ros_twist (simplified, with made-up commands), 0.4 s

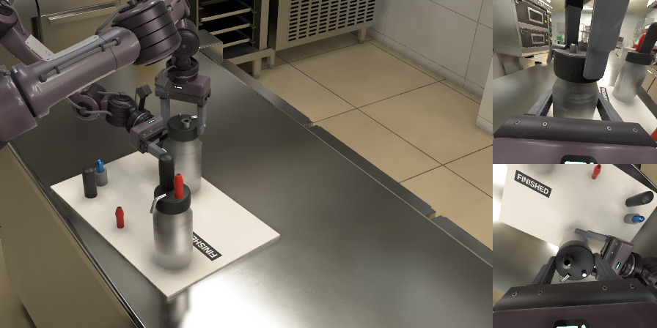R 573 -84 1048, 0 0 -100, -51 86 0, 69. L 574 -84 977, 17 -97 -14, -98 -18 0, 77. Base. Camera -250 -1201 1890, 56 61 -56, 76 -65 4

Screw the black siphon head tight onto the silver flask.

right_twist: {linear: {x: 0.000, y: 0.000, z: -0.001}, angular: {x: 0.00, y: 0.00, z: -1.56}}
right_gripper: {position: 0.065}
left_twist: {linear: {x: 0.000, y: 0.000, z: 0.000}, angular: {x: 0.00, y: 0.00, z: 0.00}}
left_gripper: {position: 0.067}
cmd_vel: {linear: {x: 0.000, y: 0.000}, angular: {z: 0.000}}
